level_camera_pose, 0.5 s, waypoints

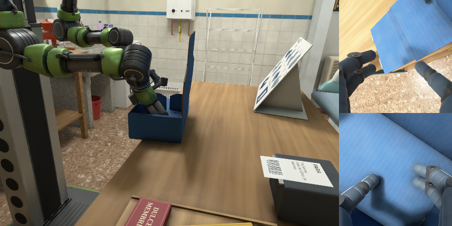R -24 323 728, 41 90 15, 48 -7 -87, 50, tips 0 -34 145, 12 33 147, -12 33 147. L -67 286 983, 71 70 8, -52 59 -62, 58, tips 0 38 146, 12 -37 147, -12 -37 147. Base. Camera 1206, 1 37 93, 100 -3 0
R494581432541590515548493413050t500500500i500500500m500500500 L483571496571570508448559438058t500500500i500500500m500500500 B500500500

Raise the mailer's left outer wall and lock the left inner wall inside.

R494584432540590516549493413052t500497501m500501501 L479576498575566509468547418058
